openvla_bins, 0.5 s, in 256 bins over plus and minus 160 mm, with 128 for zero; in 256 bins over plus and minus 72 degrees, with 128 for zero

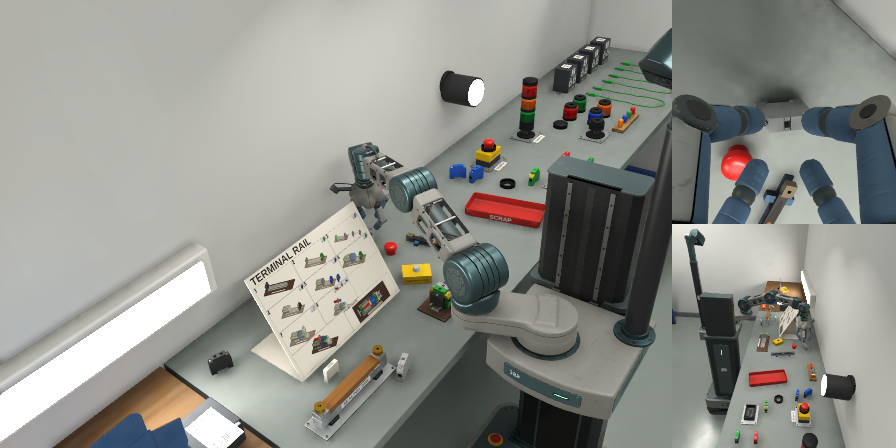R 106 -13 1997, 12 69 71, 77 -52 38, 48, tips 0 -34 157, 33 0 157, 0 33 156, -33 0 157. Base. Camera 2015, -9 -82 -56

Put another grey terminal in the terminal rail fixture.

133 158 159 128 128 128 79 128 128 128 129 128 128 128 128 128 128 128 128 128 128 128
